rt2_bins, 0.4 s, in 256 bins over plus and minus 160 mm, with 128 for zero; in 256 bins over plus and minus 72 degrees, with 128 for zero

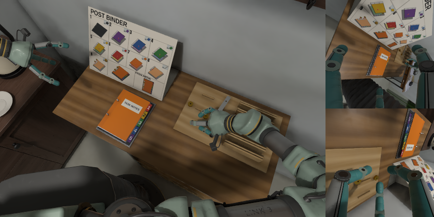R 345 -449 111, 39 51 -77, 73 34 59, 40, tips 0 -28 146, 24 14 146, -25 14 146. L 618 64 234, 2 -71 -71, 42 -64 65, 142, tips 0 82 147, 71 -41 147, -71 -41 147. Base. Camera 99 -289 866, 40 -3 -92, -14 -99 -3

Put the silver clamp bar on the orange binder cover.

0 150 81 120 102 140 134 183 128 128 128 128 128 128 128 128 128 128 128 128 128 128 128 0 128 128 128 128 128 128 128 128 128 128 128 128
